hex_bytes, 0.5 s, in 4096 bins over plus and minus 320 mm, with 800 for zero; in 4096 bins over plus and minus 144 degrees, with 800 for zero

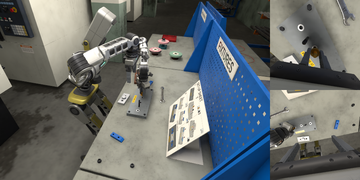R -11 471 797, 0 100 0, -24 0 -97, 110. L 69 730 968, 0 100 0, 52 0 -86, 29. Base. Camera 797, 1 59 81, 100 -2 0

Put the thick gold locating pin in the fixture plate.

8008008008008008000008037FD840800800800D4D800800800
